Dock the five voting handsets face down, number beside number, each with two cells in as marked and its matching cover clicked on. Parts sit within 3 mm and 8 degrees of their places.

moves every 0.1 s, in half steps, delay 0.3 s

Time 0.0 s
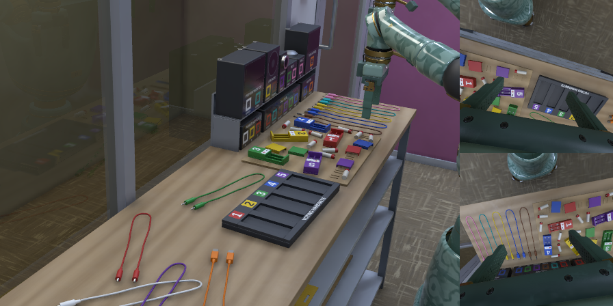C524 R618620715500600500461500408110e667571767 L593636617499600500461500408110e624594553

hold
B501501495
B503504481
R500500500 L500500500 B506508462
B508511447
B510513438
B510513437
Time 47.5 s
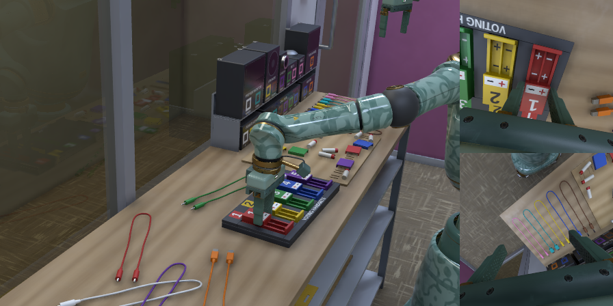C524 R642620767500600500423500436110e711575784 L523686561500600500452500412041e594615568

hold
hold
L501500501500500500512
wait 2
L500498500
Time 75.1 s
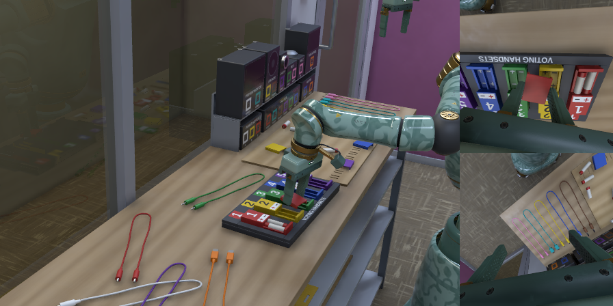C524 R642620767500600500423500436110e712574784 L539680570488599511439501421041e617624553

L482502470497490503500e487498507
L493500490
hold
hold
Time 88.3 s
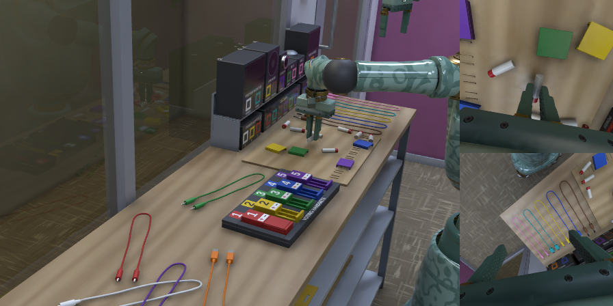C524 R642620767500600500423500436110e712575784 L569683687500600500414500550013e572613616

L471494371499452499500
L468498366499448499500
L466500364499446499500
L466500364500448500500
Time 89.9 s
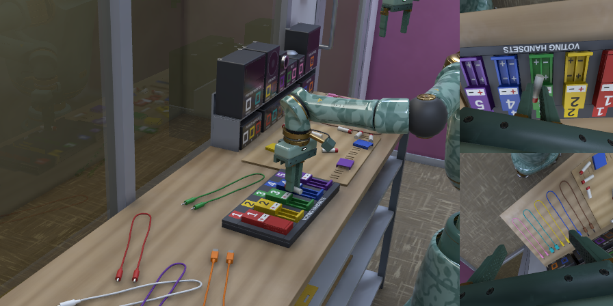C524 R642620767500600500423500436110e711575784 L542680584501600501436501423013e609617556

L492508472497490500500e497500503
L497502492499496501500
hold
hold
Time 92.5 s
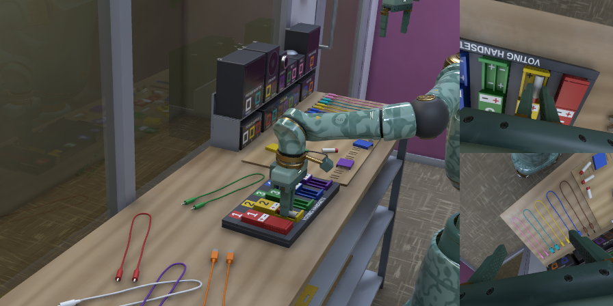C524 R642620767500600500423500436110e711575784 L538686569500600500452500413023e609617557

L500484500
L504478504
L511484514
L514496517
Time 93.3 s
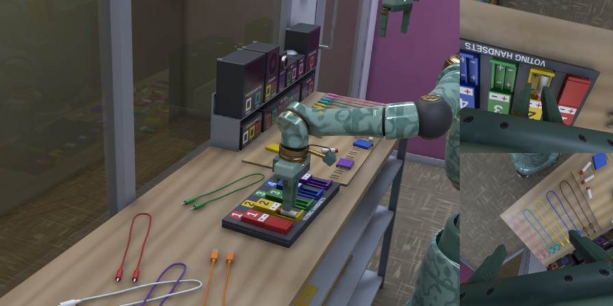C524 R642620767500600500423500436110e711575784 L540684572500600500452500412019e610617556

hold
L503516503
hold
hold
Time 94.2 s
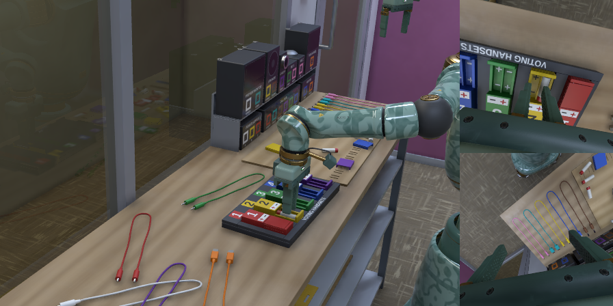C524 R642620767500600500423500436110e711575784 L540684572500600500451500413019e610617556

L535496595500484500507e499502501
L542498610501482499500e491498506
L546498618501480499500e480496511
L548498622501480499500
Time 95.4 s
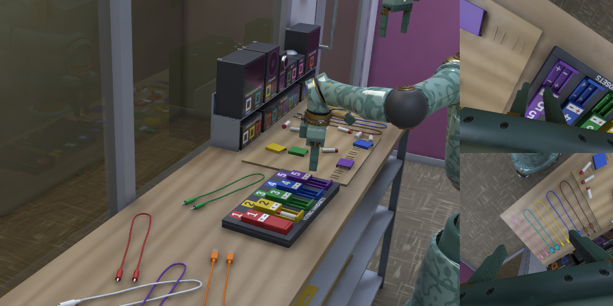C524 R642620767500600500423500436110e711575784 L563681631500600499484499401026e594615569

L546498620500480500500e436488606
L545504613500480500500
L539510605503482500500
L531516579503486500500
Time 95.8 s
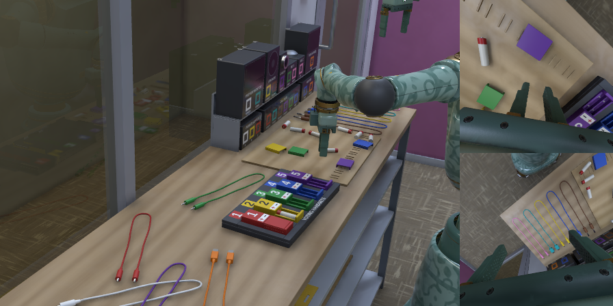C524 R642620767500600500423500436110e711575784 L573681656500600499498499400026e580613588

L520520548
L510514521500496500500
hold
hold
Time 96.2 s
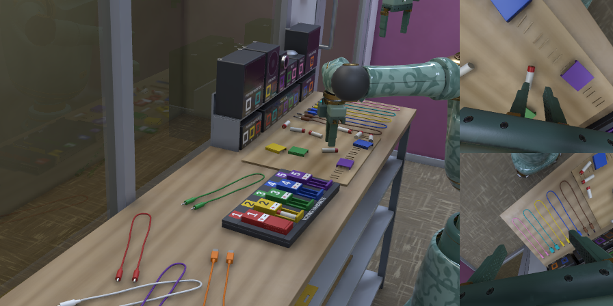C524 R642620767500600500423500436110e711575784 L581683675500600499510499400026e574614605

L500500500
hold
L500510500503500500500
L499520499
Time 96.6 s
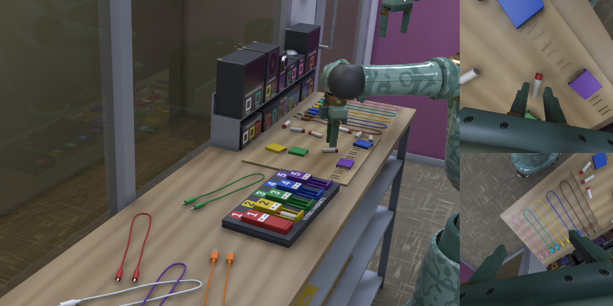C524 R642620767500600500423500436110e711575784 L582685677500600499511499401026e573614606

L499522499
L500518500
L500512500
L501506499
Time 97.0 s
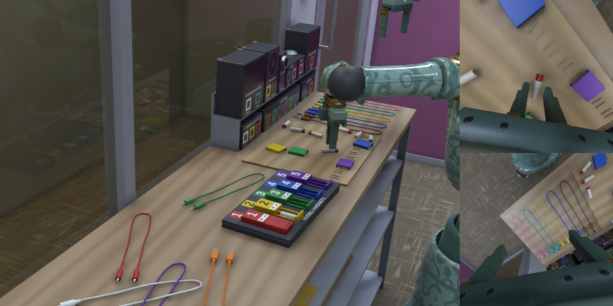C524 R642620767500600500423500436110e711575784 L581688677500600500511500401026e573616606

hold
hold
L500500500500500500483
hold
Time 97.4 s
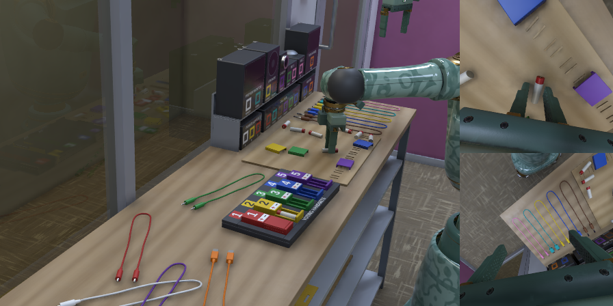C524 R642620767500600500423500436110e711575784 L581690677500600500511500401026e573617606

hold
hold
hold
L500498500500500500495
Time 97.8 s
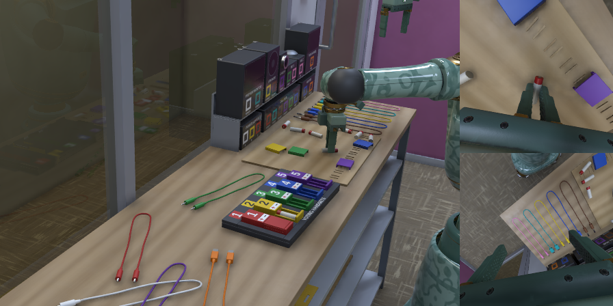C524 R642620767500600500423500436110e711575784 L581690677500600500511500401013e573617606

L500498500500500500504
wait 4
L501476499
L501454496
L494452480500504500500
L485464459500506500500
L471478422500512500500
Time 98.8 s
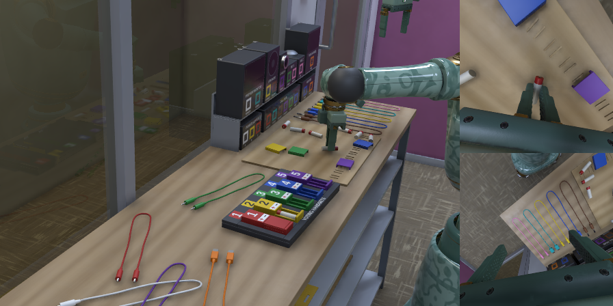C524 R642620767500600500423500436110e711575784 L581684676500600501510501401013e574615605

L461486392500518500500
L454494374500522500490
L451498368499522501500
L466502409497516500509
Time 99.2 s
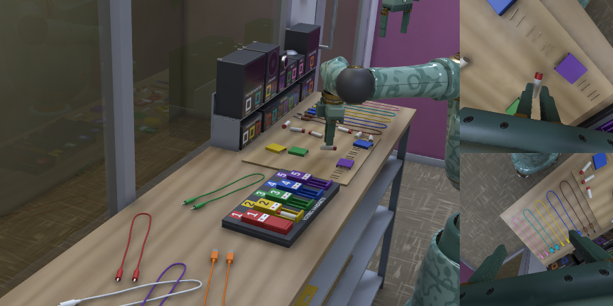C524 R642620767500600499423500436110e711575784 L576680662500600501502501400007e579613590

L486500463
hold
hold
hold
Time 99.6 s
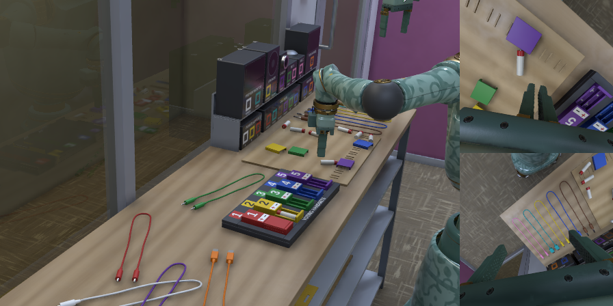C524 R642620767500600500423500436110e711575784 L568680644501600501491501400008e588615575

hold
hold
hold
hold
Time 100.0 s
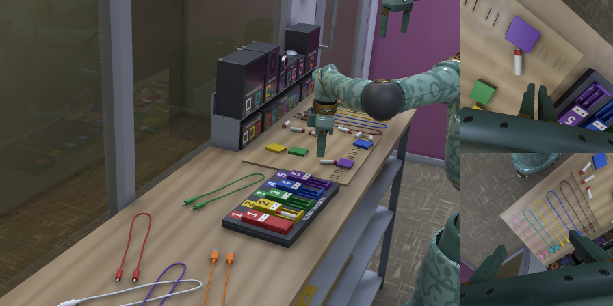C524 R642620767500600500423500436110e711575784 L568680644500600500491500400008e588614575

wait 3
L501500501500500500513
L508502509500496500500
L517504520500492500500
L530510535500484500500
L538514547500480500500
L534518543500482500500
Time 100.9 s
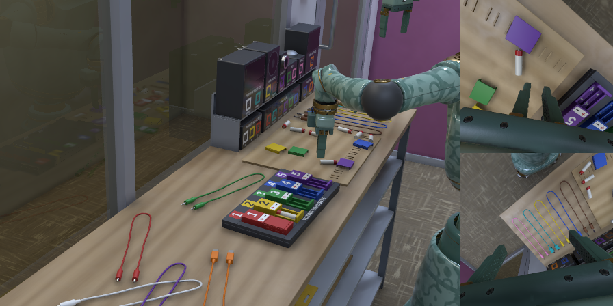C524 R642620767500600500423500436110e711575784 L570680646500600500494500400021e587615576

L524518530500488500500
L511512514
hold
L503500500
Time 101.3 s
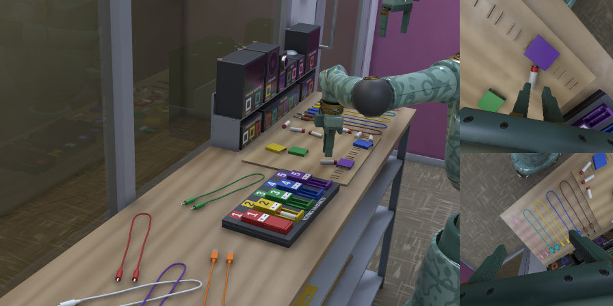C524 R642620767500600500423500436110e711575784 L576684654500600500506500400021e582615583

hold
L501500499
L501510499
L501520499
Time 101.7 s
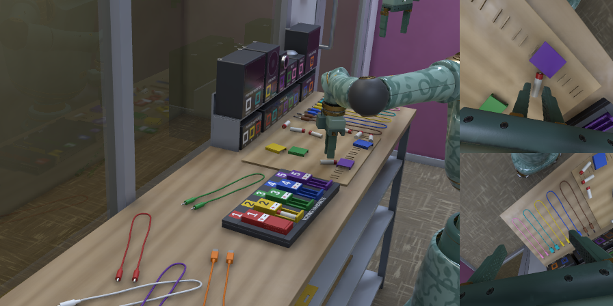C524 R642620767500600500423500436110e711575784 L577685655500600500507500400021e582616584

L501522499
L500518500
L500512500
L500506500
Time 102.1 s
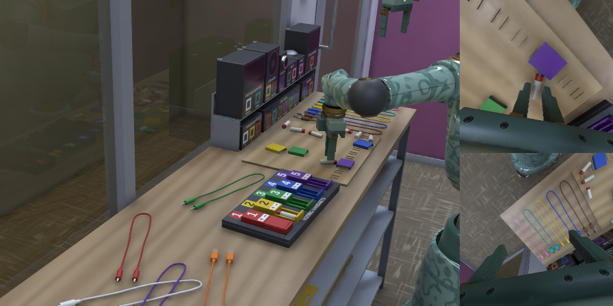C524 R642620767500600500423500436110e711575784 L577688655500600500506500400021e582617584

hold
hold
L500498500501500501488
hold
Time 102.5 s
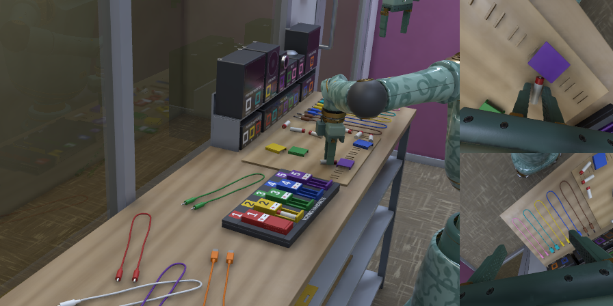C524 R642620767500600500423500436110e711575784 L577690655500600500507500400021e582617584

hold
hold
L501500499500500500495
L501500499500500500504
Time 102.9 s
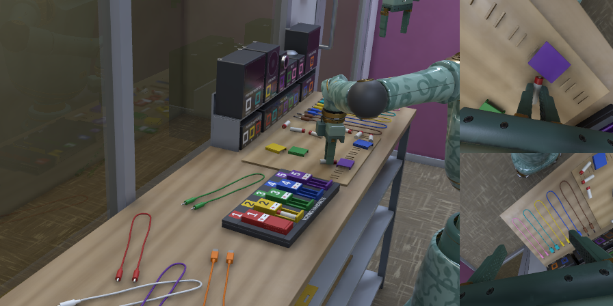C524 R642620767500600500423500436110e711575784 L577690655500600501507501400013e582617584

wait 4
L500474500
L500452497
L494450483500502500500
L486466463499506499500
L472478432500514500500
L458486404500520500500
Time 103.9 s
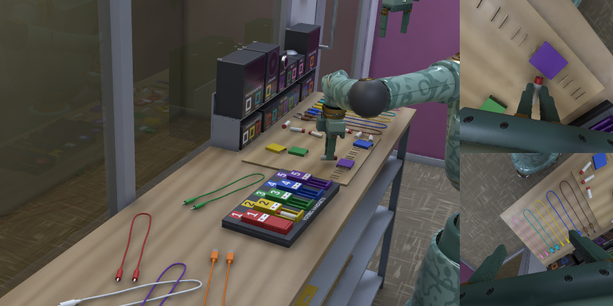C524 R642620767500600500423500436110e711575784 L577683654500600501506501400013e583615582

L452492384499522501500
L449496378499524501500
L448500377499524501500
L447500375499524501500e558506453
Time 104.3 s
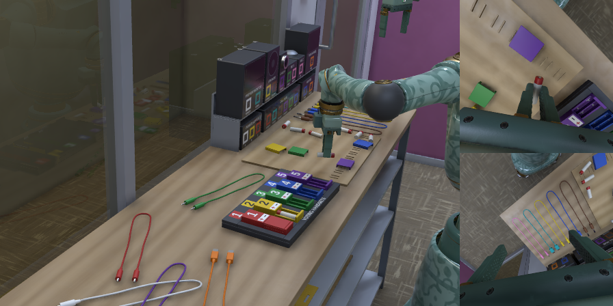C524 R642620767500600499423500436110e711575784 L570680639500600501495501400013e594615568

L447500375499526501500e551508463
L448500377499526501500e541510473
L448500377499526501500e534504480
L448502377499524501500e521508487
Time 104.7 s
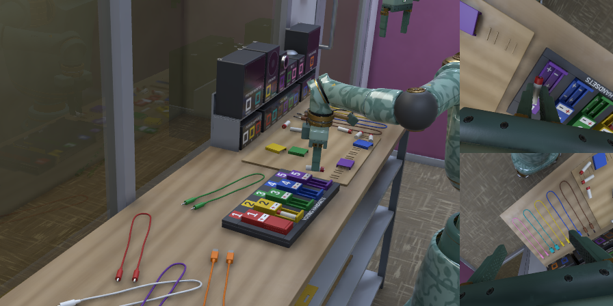C524 R642620767500600500423500436110e711575784 L559680613500600501478501402013e607616557

L448502380497524500500e507508496
L451502391497522500500
L463508418499516501500
L476512448499510501500
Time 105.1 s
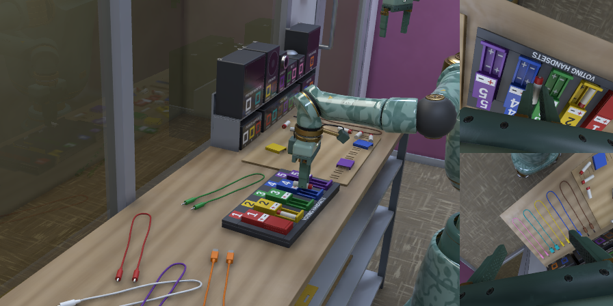C524 R642620767500600500423500436110e711575784 L548680588500600501461501408013e612617554

L489508477
L496502493499502501500
hold
hold
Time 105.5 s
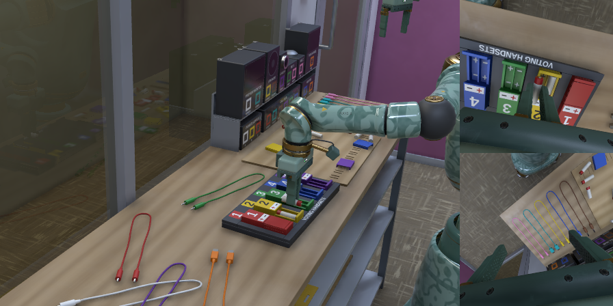C524 R642620767500600500423500436110e711575784 L541682573500600501452501412013e611617555

hold
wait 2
L500500503
hold
hold
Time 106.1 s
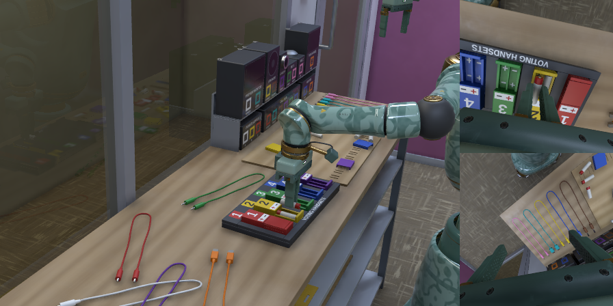C524 R642620767500600500423500436110e711575784 L541682573500600500451500413013e611617555

hold
L500502500
L500506500
L500512500
L501516499
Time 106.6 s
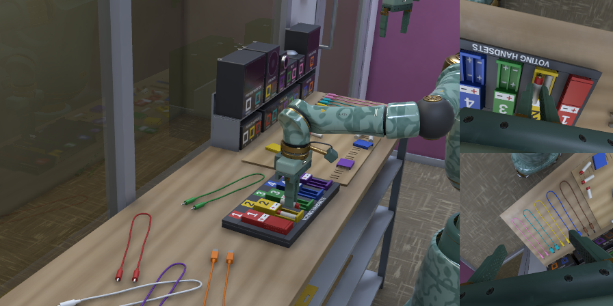C524 R642620767500600500423500436110e711575784 L541682573500600500451500413013e611617555

L501518499
L501520499
hold
hold
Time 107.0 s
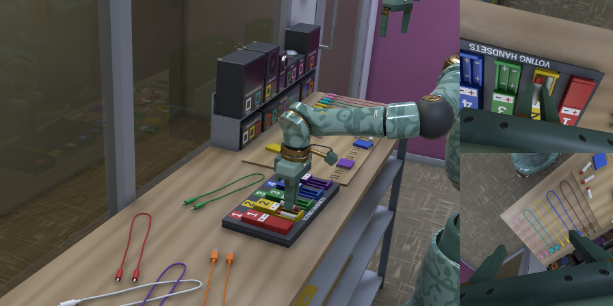C524 R642620767500600500423500436110e711575784 L541684573499600501452500413013e611617555

hold
L500504500
L500500500499500499510
L500500500499500499506
L501496499
L501486499
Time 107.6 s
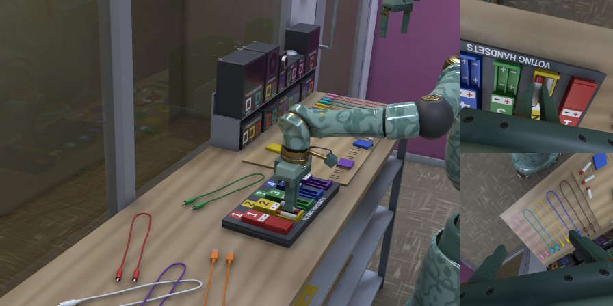C524 R642620767500600500423500436110e711575784 L541685573500600500451500413023e610617556

L500478497
L494482489
L490494482
L492512483
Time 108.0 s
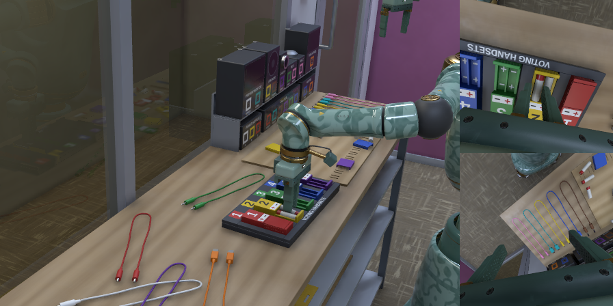C524 R642620767500600500423500436110e711575784 L540683573500600500451500413019e610617555

L496526493
L500528500
L503526500
L503522497
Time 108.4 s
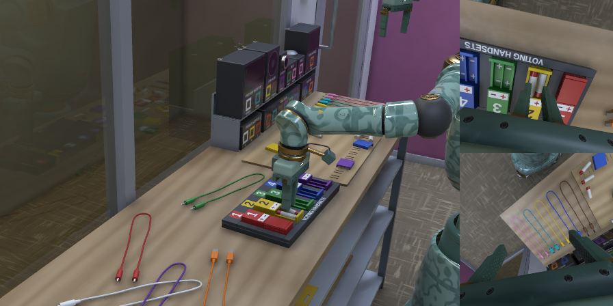C524 R642620767500600500423500436110e711575784 L539684570500600500451500413019e609617556

L503518497
hold
hold
L503496497e504506496
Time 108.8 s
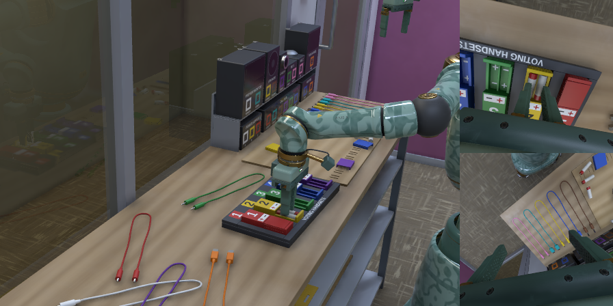C524 R643620767500600499423499436110e711575784 L539686571499600500451500413019e609617556

L503476500e507508496
L501470518
L501478544500502500500
L501490581500504500500
L500496610500506500535
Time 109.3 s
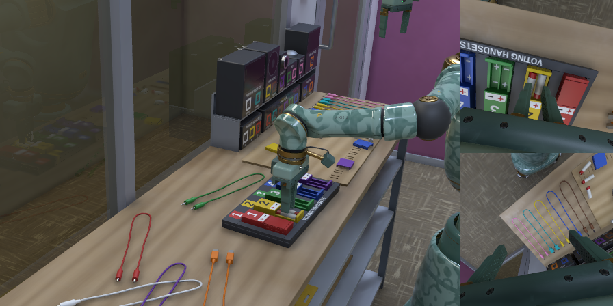C524 R642620767500600500423500436110e711575784 L539682572500600500451500413019e610618556

L500498630500506500500
L501498637501506499500
L501498640501506499500
L501500637500506500500
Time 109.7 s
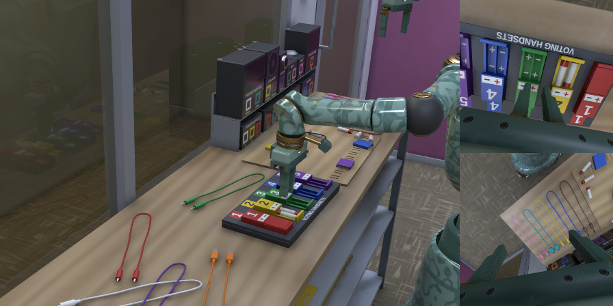C524 R642620767500600500423500436110e711575784 L539681592500600499448499414051e604616560

L500500639501506501500
L501500640503506500500e438488571
L501498637503506500500
L500496636500506500500
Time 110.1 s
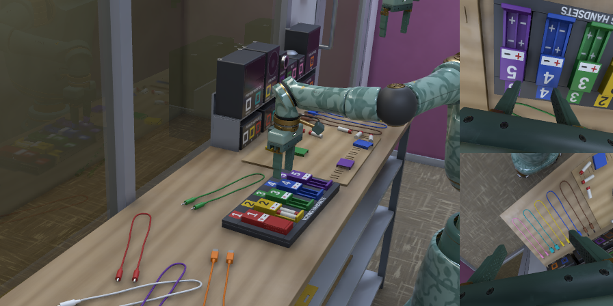C524 R642620767500600500423500436110e711575784 L539681625500600500444500417054e591615571

L501500637500506500500
L501500637501506501500
L501502632501506501500
L500506622501506501500
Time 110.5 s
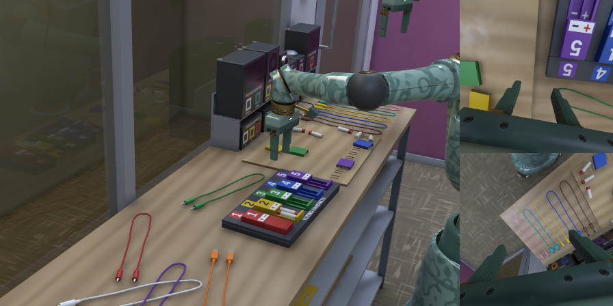C524 R642620767500600500423500436110e711575784 L540681654500600499441500419054e579612590

L500514593
L500520559503502500500
L499514524
L500504506500502500500
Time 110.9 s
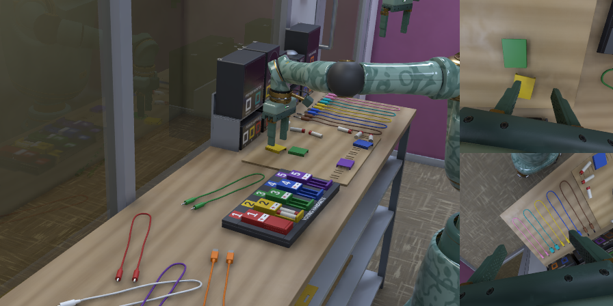C524 R642620767500600500423500436110e711575784 L540683677500600500438500421054e572613611

hold
hold
hold
hold
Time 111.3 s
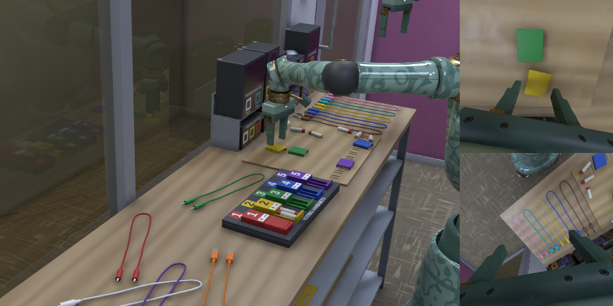C524 R642620767500600500423500436110e711575784 L540684679500600500437500422054e572614615

L500498497
L500498494
hold
hold
L501500501
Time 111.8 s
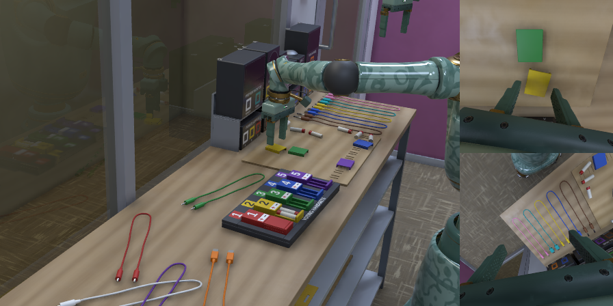C524 R642620767500600500423500436110e711575784 L540684678500600500437500422054e572614614

hold
L501506501
L503516500
L503522500
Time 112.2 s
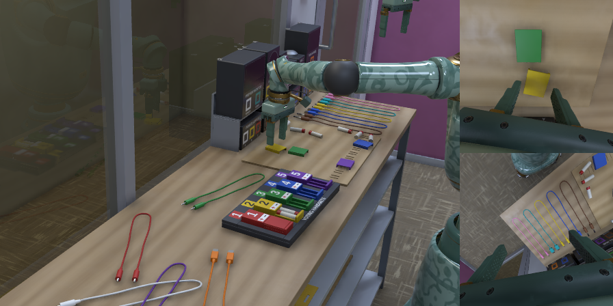C524 R642620767500600500423500436110e711575784 L540685678500600500437500422054e572614614

L503522500
L501516499
L500510500
hold
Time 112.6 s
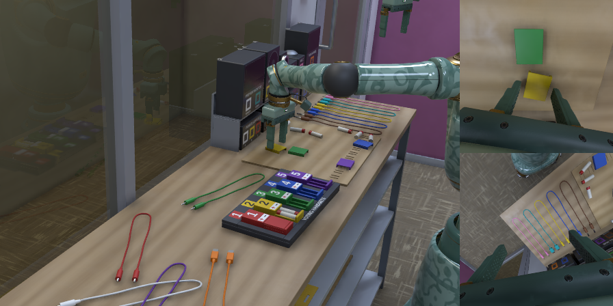C524 R642620767500600500423500436110e711575784 L541689678500600500437500422054e572616615

hold
hold
L501500499501500501481
hold
hold
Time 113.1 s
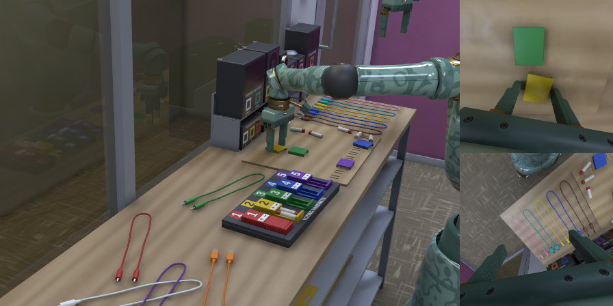C524 R642620767500600500423500436110e711575784 L540690678500600500437500422054e572617615

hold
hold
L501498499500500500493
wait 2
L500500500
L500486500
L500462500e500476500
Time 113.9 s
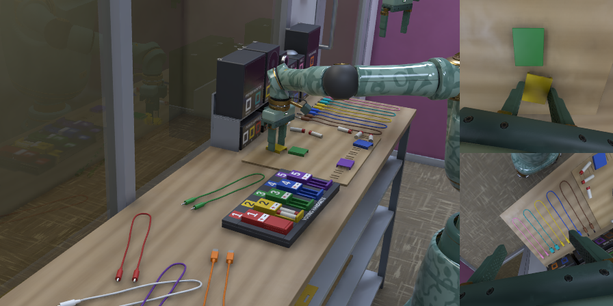C524 R642620767500600500423500436110e711575784 L540690678500600500437500422041e572617615

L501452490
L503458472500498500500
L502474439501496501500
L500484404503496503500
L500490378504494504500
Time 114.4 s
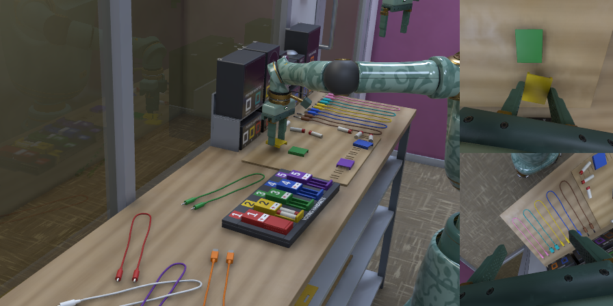C524 R642620767500600500423500436110e711575784 L541683677499600501438500422042e572612612

L502494366504494504500
L503498364503494506500
L503500361501494504500
L503500361501494504500
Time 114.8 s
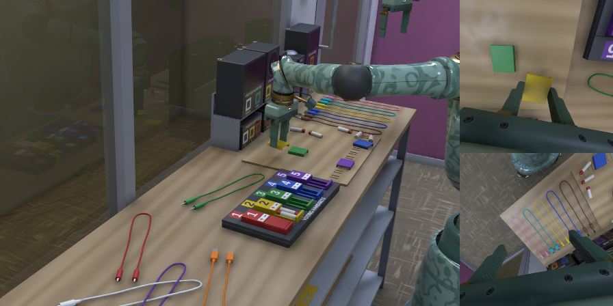C524 R642620767500600499423500436110e711575784 L540680656497600503440500420041e579612590

L502500363501494504500
L502500363503494506500
L502500363503494506500e581512434
L500498361503494506500e577514441
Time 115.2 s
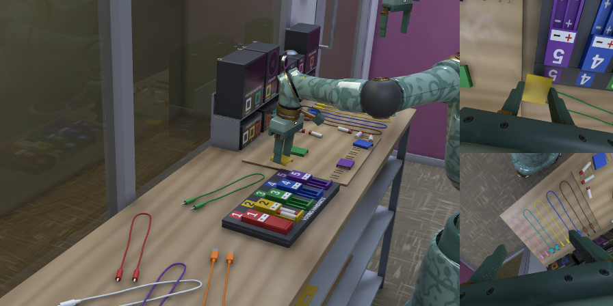C524 R642620767500600499423500436110e711575784 L540680628493600505444500417041e593614569

L499498363503494506500e572516451
L500500367503494506500e562514463
L502500371501494504500e554514472
L502502391501494504500
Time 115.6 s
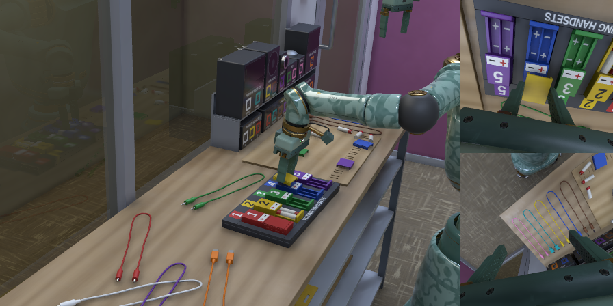C524 R642620767500600499423500436110e711575784 L540680596488599508448500415041e609617556

L500506424
L500506458500498503500
L500502483499498501500
hold
